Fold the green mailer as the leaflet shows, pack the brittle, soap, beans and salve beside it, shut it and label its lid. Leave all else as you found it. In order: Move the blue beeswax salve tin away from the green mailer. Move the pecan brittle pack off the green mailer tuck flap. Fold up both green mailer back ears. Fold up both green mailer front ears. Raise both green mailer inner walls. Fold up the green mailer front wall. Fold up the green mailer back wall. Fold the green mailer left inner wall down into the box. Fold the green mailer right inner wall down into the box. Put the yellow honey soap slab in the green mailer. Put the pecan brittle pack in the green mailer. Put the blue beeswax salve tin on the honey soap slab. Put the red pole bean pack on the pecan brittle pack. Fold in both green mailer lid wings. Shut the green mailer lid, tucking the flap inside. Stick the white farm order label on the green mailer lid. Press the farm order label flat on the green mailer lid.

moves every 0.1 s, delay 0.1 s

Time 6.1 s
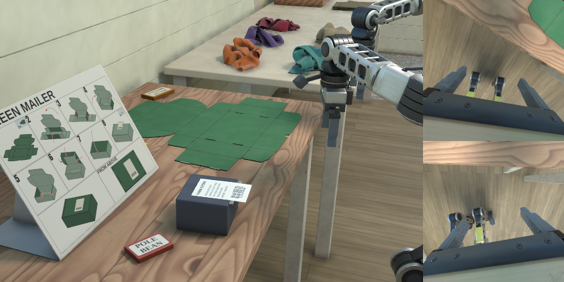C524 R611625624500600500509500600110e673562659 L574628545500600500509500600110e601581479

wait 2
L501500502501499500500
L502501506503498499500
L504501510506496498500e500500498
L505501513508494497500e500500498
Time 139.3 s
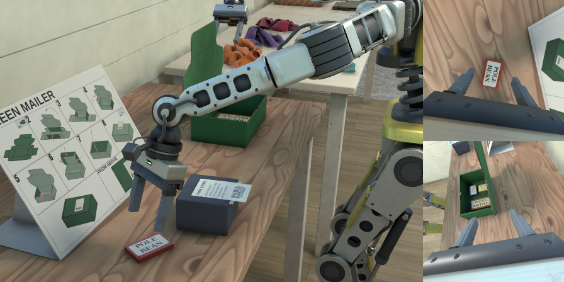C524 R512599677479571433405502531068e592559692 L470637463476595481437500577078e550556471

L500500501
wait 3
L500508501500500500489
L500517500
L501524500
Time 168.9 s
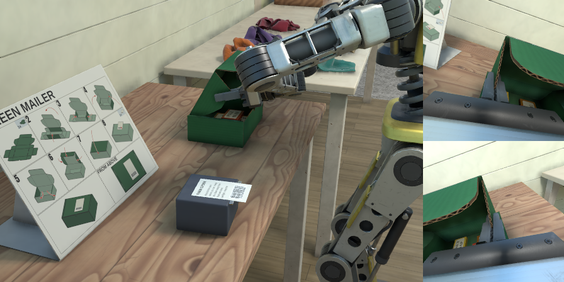C524 R523621647409521536538505592002e602586688 L505621595405520525524495597002e527581524

R506512499506500514500 L506513497504501513500e511523503
R504509500504500510500 L504510498503501509500e510520499
R502505500503500505500 L503507499501500505500e507513498
Le503505499
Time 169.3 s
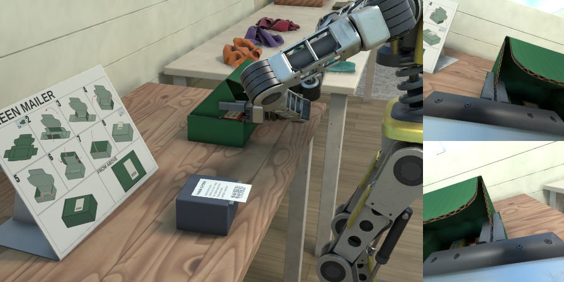C524 R525626647406500535535505593002e602591685 L508625594404500527527495596002e531589525

R500500500500501500500 L501502499500500499500
hold
R499500500500501500540
R499500501500500499540
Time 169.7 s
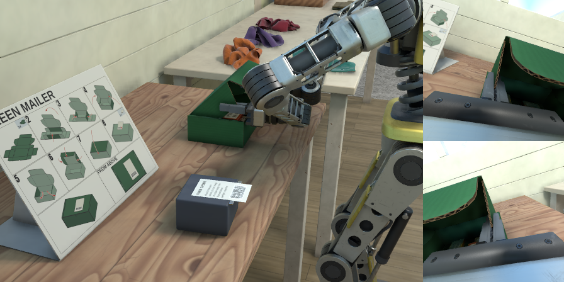C524 R526626647407499536536505593003e602591685 L508625594404499527527495596002e531589525

R499500500500500499532
R500500500
hold
R505500499
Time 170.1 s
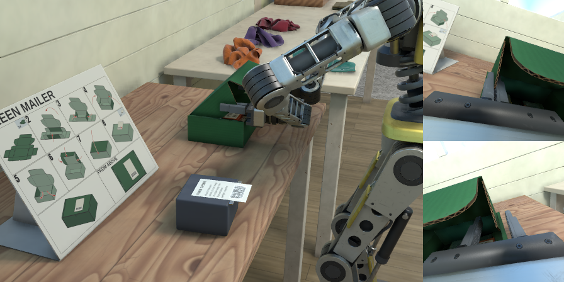C524 R525626647407500536536505593049e602591685 L508625594404499527527495596002e531589525

R513500495
R522501492
R527501489
R527500490
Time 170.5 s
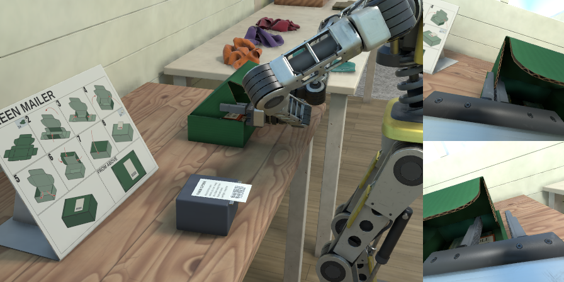C524 R532626644407500536536505593049e605593685 L508625594404499527527495596002e531589525

R523500491
R517500501501500500500e513504504
R511500514501499499500e519497513
R509498529502498499500e522485523
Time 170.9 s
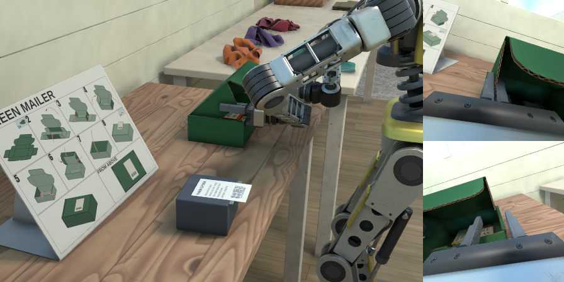C524 R541626643407500536536504593049e610594687 L508625594404499527527495596002e531589525

R509498538502497498500e526475528
R503495542501497495500e526468529
R493491541499497492500e524464526
R478486535496497489500e516462521
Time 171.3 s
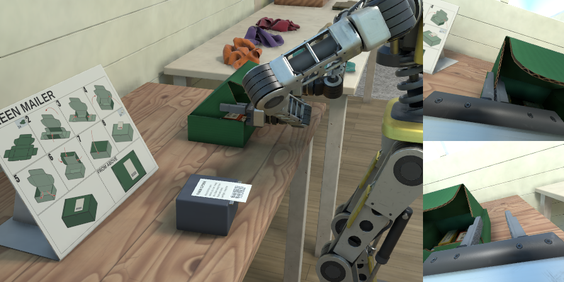C524 R543625659405505532532501595049e621582699 L508626594404498527527495596002e531589525

R465481527494497486500e507462516
R463476517496496483500e499463511
R469474510499494482500e498463509
R477473504502492483500e497464506
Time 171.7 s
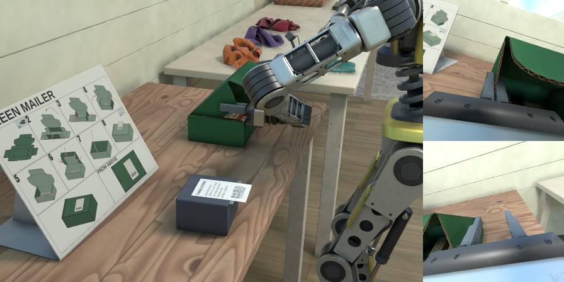C524 R530616669407527526527500596049e622566704 L508625594404499527527495596002e531589525

R483474500504491483500
R487475498505491483500
R488475498506491484500
R489476496506491484500
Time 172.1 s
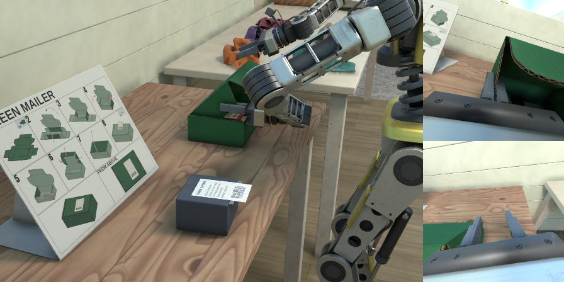C524 R523605669413547516513489599049e620552705 L508626594404499527527495596002e531589525

R490478494506490484500
R492480490506489485500
R495484487507489486500e485466490
R498489482507488486500
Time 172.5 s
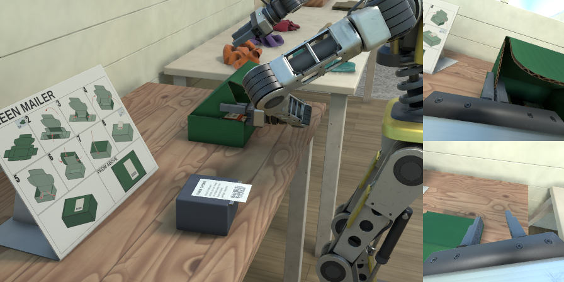C524 R519595666424564509494479598049e615537702 L508626594404499527527495596002e531589525

R499493477508487487500
R501496474508487488500
R503498472508486488500
R503499472507486488500
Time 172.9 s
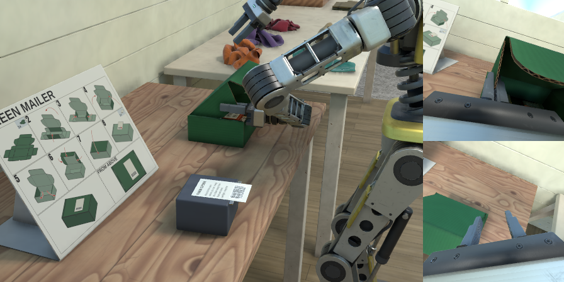C524 R519592656436576504472471591049e607528697 L508626594404499527527495596002e531589525

R503499471507486489500
R503498471507486489500
R503498471508486489500e479486479
R503499471508486489500e478487477
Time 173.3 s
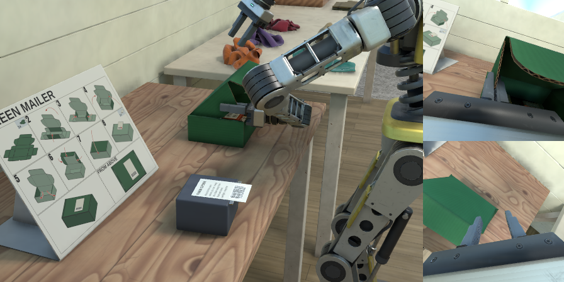C524 R520591644449586500448469580049e598522689 L508626594404499527527495596002e531589525

R503500469507486489500
R502501467507486489500
R502504465507485489500
R501507462506485489500
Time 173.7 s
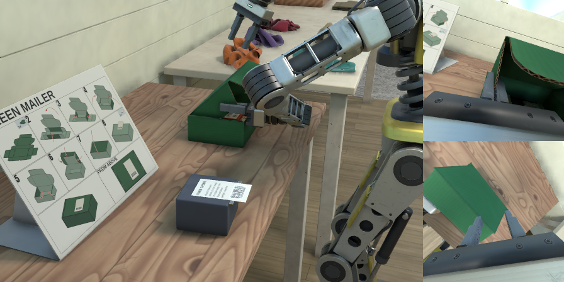C524 R521591631463593501428471563049e588520678 L508626594404499527527495596002e531589525

R499510458506485489500
R498513455506485490500e471506460
R498513454505485490500e473508458
R499511461504487491500
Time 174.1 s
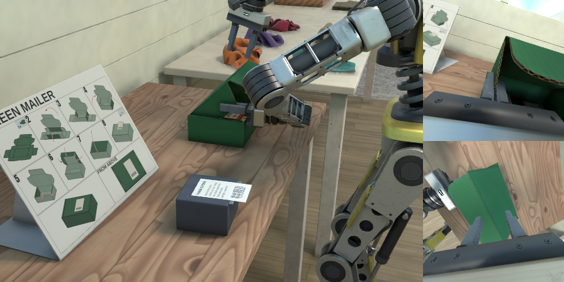C524 R521596612478598503412479543049e575523662 L508626594404498527527495596002e531589525

R499508470503490493500
R500508483502494496500
R500509493
R500511499
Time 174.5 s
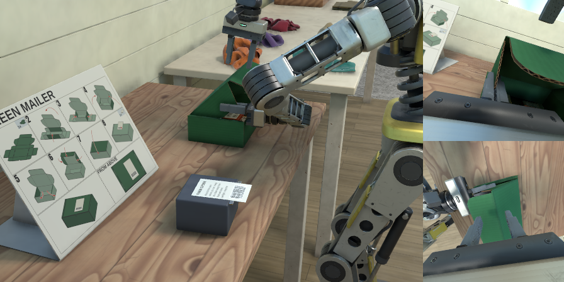C524 R520600601487599505406486531049e570527654 L508626594404499527527495596002e531589525

R499513501500500501500
R499514501
R500513500
R500512500
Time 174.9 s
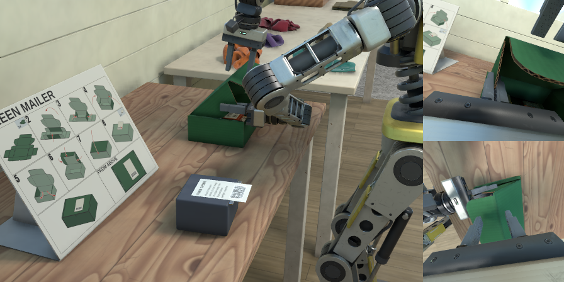C524 R520605602486599505406485531049e569530654 L508625594404499527527495596002e531589525

R500511500
R500508500e499500497
R500504500e500498498
hold
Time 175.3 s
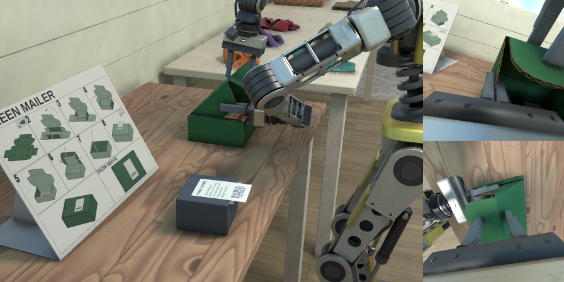C524 R520609602486599505406485531048e569530653 L508626594404498527527495596002e531589525

hold
L499501500500500498512
hold
hold
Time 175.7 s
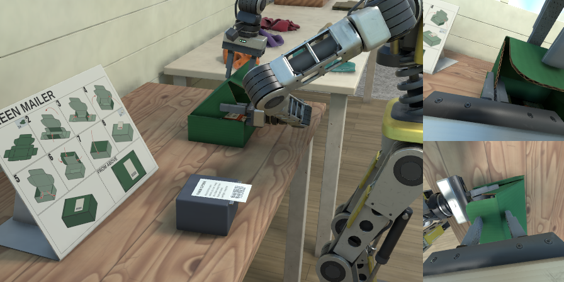C524 R520609602486599505406485531048e569530653 L508626594404499527527495596014e531589525

L505500499
L513500497e506510494
L522500494e512517489
L528500492e517521486
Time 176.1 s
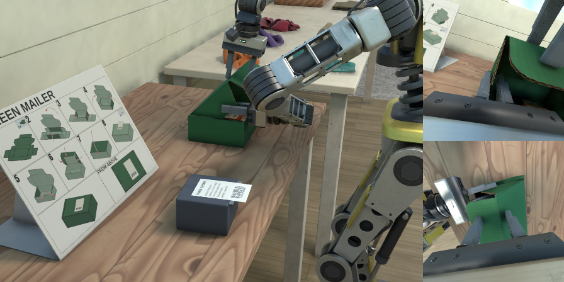C524 R520609602486599505406485530049e569531653 L512626593404500527527495596014e534593522

L528499492e518521488
L524500493e516518489
L513500490499500500500e512511484
L501499483498501500500e509502475
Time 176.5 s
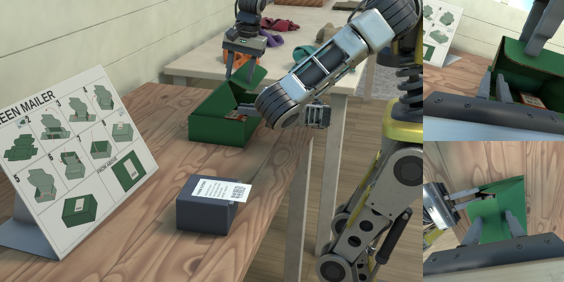C524 R520609602486599505406485531048e569531653 L522626589404501527527495596014e540600516

L491499473498502499500e507493461
L486499465497503499500
L481498466498504495500
L476498475499504489500
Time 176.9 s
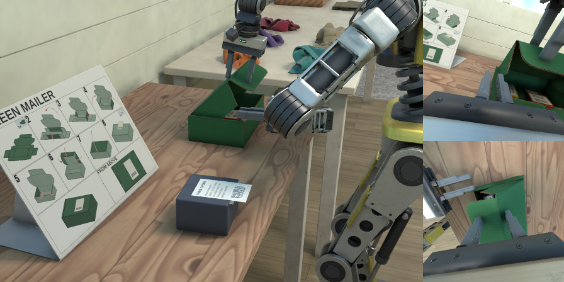C524 R520609602486599505406485531048e569531653 L518625577405503530530498595014e542593499

L475499486500504484500
L477499496501503482500
L478498501502503482500
L479498502502503482500e495472487
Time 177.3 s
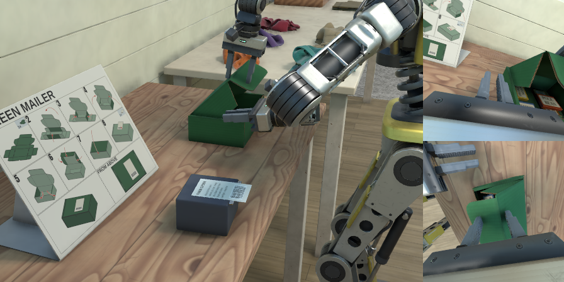C524 R520609602486599505406485531048e569531653 L508625573410525535534490594014e541581488

L480499502502503481500
L480499503502503481500
L480499502502503481500
L480498502502503481500
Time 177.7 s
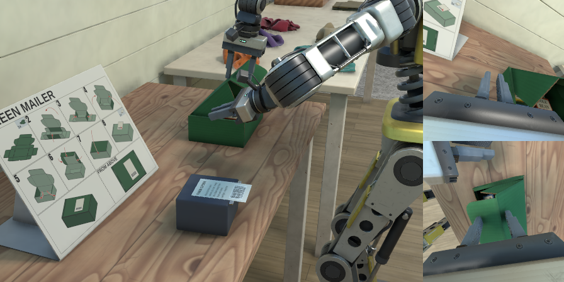C524 R520609602486599505406485531048e569531653 L499624574421547540533478592014e540571484

L481499504502504481500
L482500505502504482500
L483502507503505482500
L484503510503506482500
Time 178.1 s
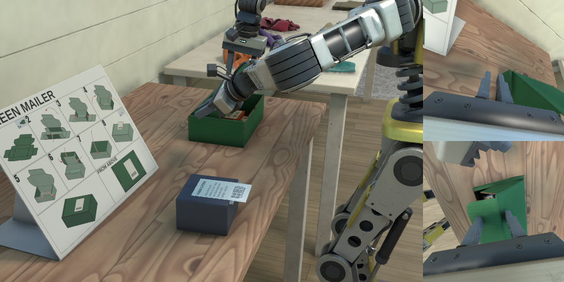C524 R520609602486599505406485531048e569531653 L491624575439564545531467589014e538563484

L485504512503507482500
L486506513503508483500e485482518
L487506513504508484500e485484520
L487505512504507486500e488492518
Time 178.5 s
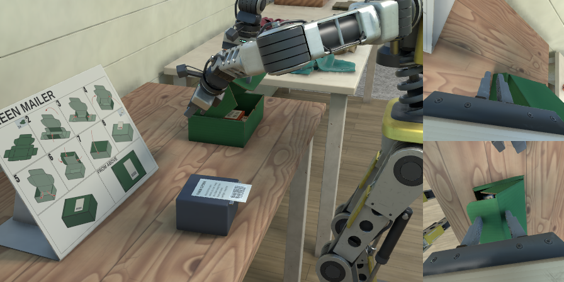C524 R520609602486599505406485531048e569530653 L485625581462575554531455584014e532556491

L487505512503507486500e490505518
L487505513503508485500
L488505515504508484500
L488505517505509484500
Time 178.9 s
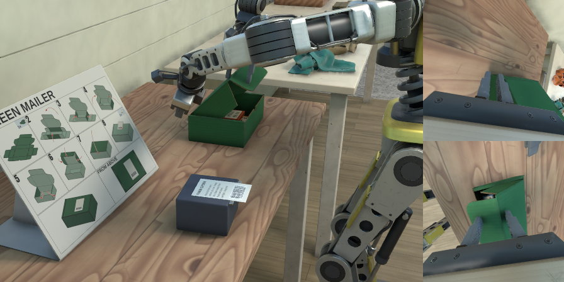C524 R520609602486599505406485531048e569531653 L479627586484578561528445578014e528561500

L490506520505509484500
L496511527505509484500
L503515535504508486500
L511519541503506490500
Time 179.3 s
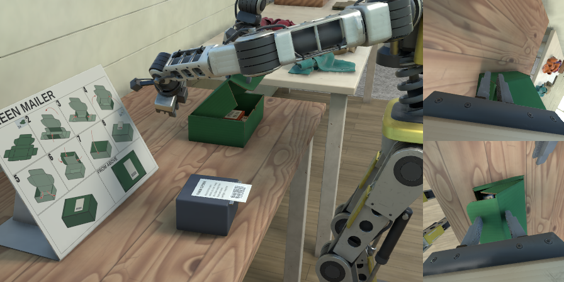C524 R520609602486599505406485531049e569531653 L476631596511574567524433570014e524571520

L515520540501504494500
L514518531501503497500
L511514520501502498500e504505520
L510512511e502503508
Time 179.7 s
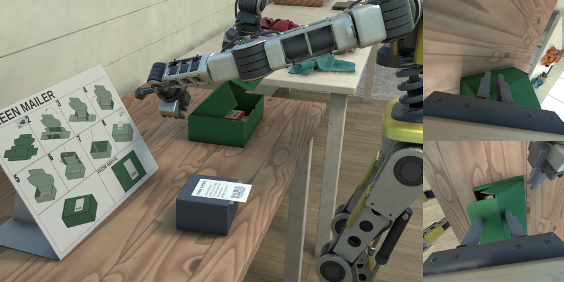C524 R520609602486599505406485531048e569531653 L482639611522571567522429567014e525576535

L508508507
L505505503
hold
hold
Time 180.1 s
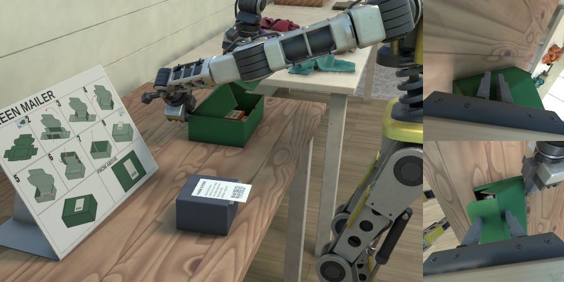C524 R520609602486599505406485531048e569531653 L485642614522570567522429567014e526577535

R500501500500500501504 L501500500
R502505501501500503500 L504500499
R503509501502500504500 L507500498
R498511502 L506501499
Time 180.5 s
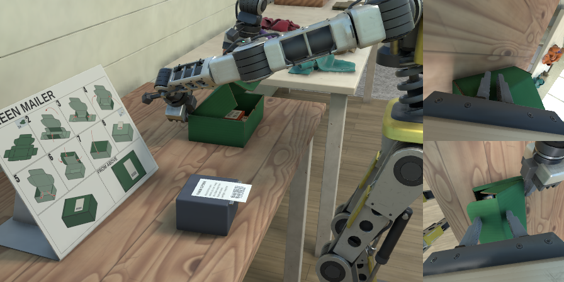C524 R521610602483598505406482530053e569530653 L486642613522570567522429567014e525577532

R492512504
R488513505500500501500 L500501500
R487513505
R492513503501500504500
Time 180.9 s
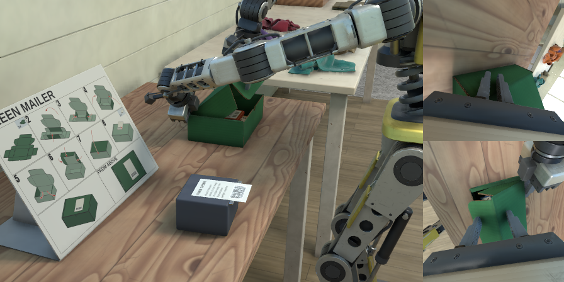C524 R518615603481598506407480530053e568534653 L487642613522570567522429567014e525577532

R498513501502500507500
R502513500504500510500
R503513500504500512500e499493490
R504514499504500513500
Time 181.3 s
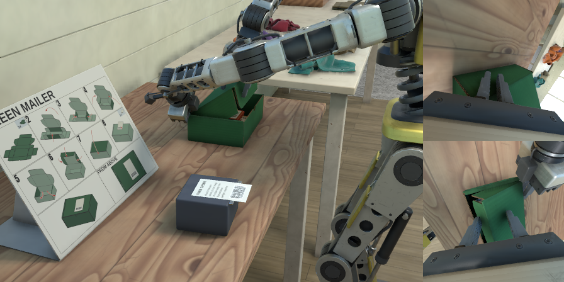C524 R518620603471595510409470529053e568533651 L487642613522570567522429567014e525577532

R504514499504500512500
R503513499504500511500e497505492
R502512500503500510500e496514498
R502510500501500503500
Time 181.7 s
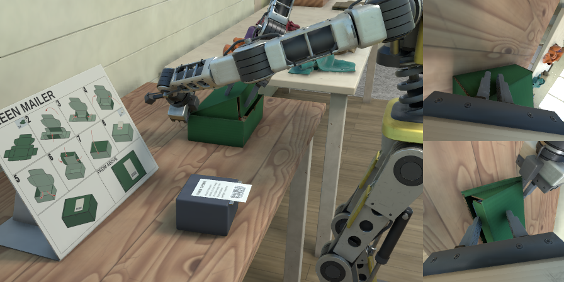C524 R520625602456589514416454527053e566534648 L487642613522570567522429567014e525577532

R503508500499500495500
R502505500497500490500
R502505499496500488500
R502504500496500487500
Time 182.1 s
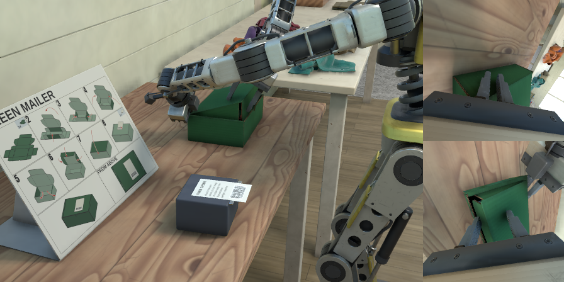C524 R521628602462592512413460528053e566537650 L487642613522570567522429567014e525577532

R502505500496500486500
R502505500495501486500
R501504500495501486500
R501505500496500486500
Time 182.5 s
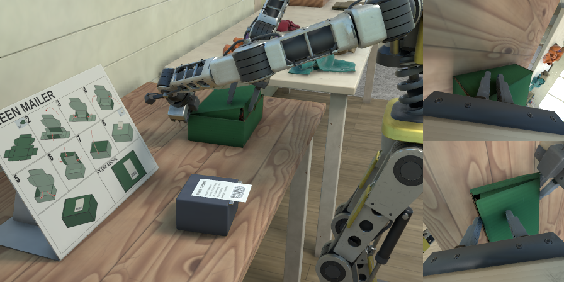C524 R522629602480598506407479530052e566542652 L487642613522571567522429567014e525577532

R501506500496500486500
R502506499495500486500
R501507499495500487500
R501508500497500490500
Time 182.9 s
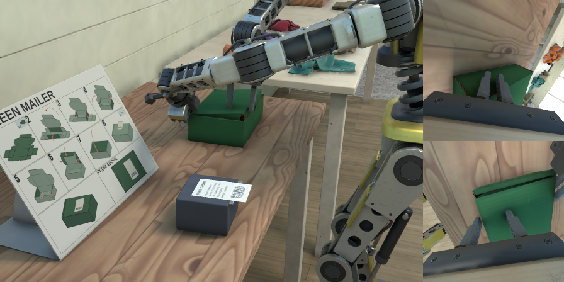C524 R523631601499600500405499531052e565549652 L487642613522571567522429567014e525577532

R501509500498500493500
R500509500
R500508500
R500505500
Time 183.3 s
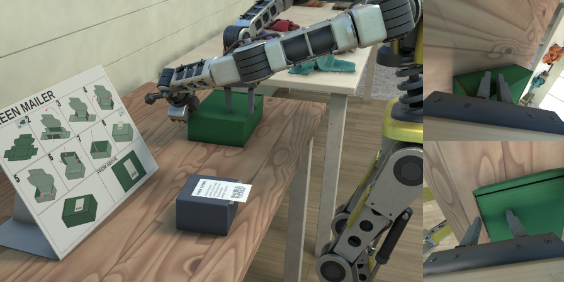C524 R523634601507600498405507531052e565553651 L487642613522571567522429567014e525577532

hold
hold
R500496500e499496499 L492494496500499500511
R500488501e500491501 L484485491
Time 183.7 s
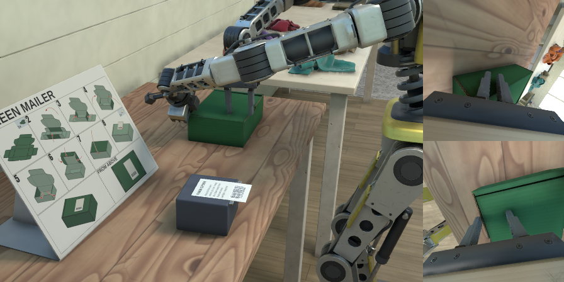C524 R523634601507600498405507531052e565552651 L487641613522570567522429567016e525576532

R498479503e501488504 L479475479
R496475507e502486506 L482466469499501501500
R491477515500500501500 L487467459497502504500
R488482522500500502500 L493475455495504508500
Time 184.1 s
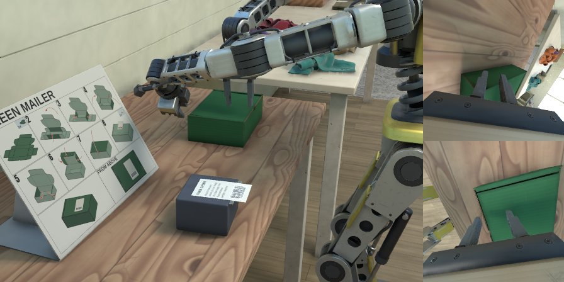C524 R521626604507600498405507531052e566546653 L479630603521572567523430568025e523569523

R485485526501500502500 L499486456492505512500
R485485526501500502500 L503495458490506514500e506479460
R485485525501500502500 L505499459490506515500e508480463
R485485526501500502500 L505499459490506515500
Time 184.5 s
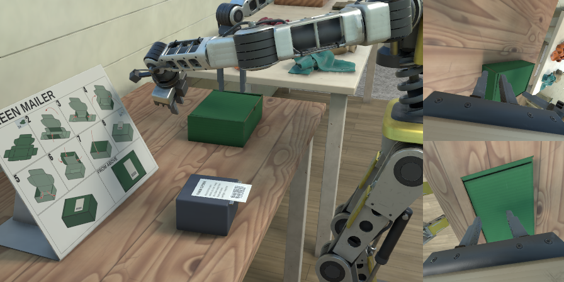C524 R515619614504600499405504531052e568543658 L479625584511582556540445573025e526561505

R485485526501500502500 L505498459490506515500
R485485525501500503500 L505498459490506515500
R486486522 L505498460490506515500
R489489518500500502500 L505498460489506515500
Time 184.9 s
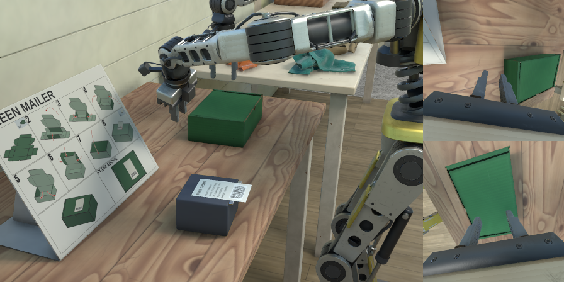C524 R509613625501600500405500531052e569542661 L481624567496590543556466575025e532555491

R494494511 L504498460489506515500
L504498459490506515500
L504497459490506515500
L504497459490506515500
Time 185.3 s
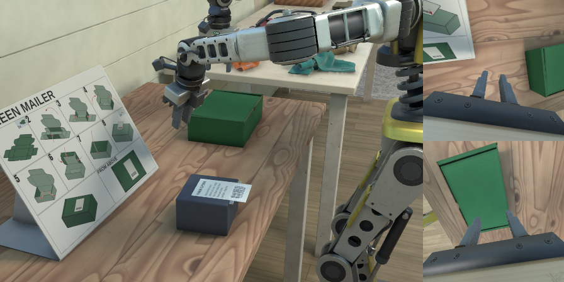C524 R507610629499600500405500531052e570541662 L483623550478593531568492573025e541553478

L504497460489506515500
L504496460489506515500
L504496460490506515500
L505496460490506515500
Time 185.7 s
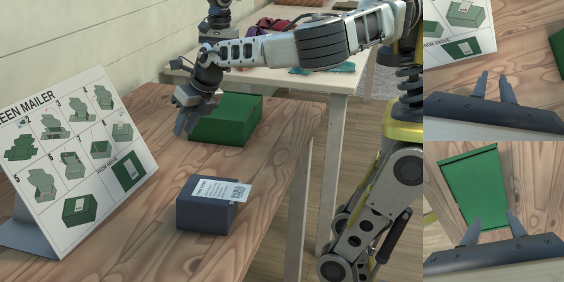C524 R507610629499600500405499531052e570541662 L484621532459589519573519566025e554553468

L505496461490506515500
L506496462490506515500
L508498464489506515500
Re500500500 L512499466489506515500e538503486
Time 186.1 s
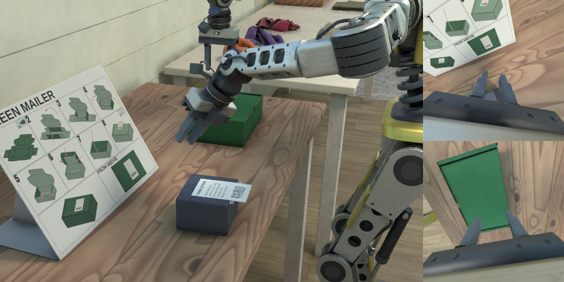C524 R507610629499600500405499531052e570541662 L487620516442580511571544555025e569553460

L516501470490506516500
L519502473490506516500
L523504477489506515500
L526506480490506515500e543508496
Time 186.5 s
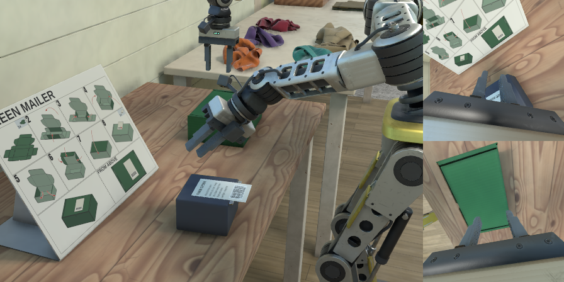C524 R507610629499600500405499531052e570541662 L494620503425566506563567540025e586554456

L530507482490506516500
L531507484490506516500
L530506486490506515500
L527506489491505513500e553522512
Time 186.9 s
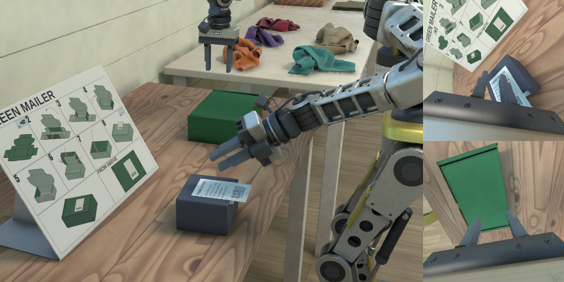C524 R507610629499600500405499531052e570541662 L507623496413549505548584525025e608562457

L524508486491503510500e521497504
L520506488492503509500e475465491
L517504494494505509500e445455486
L515502498496505509500e443467493
